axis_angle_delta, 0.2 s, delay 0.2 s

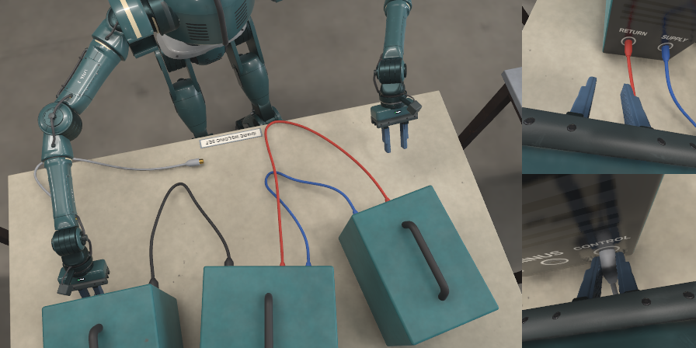R 632 -604 79, 60 -16 -78, -25 -97 1, 20. L 620 293 170, 66 -13 -74, -20 -98 -1, 36. Base. Camera 938 -249 1323, -33 14 -93, 44 90 -2

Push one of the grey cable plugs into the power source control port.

right position: -0.1 0.1 -0.1; rotation: -0.26 -0.93 -0.26 0.3; gripper: 3.5
left position: 0.0 0.0 0.0
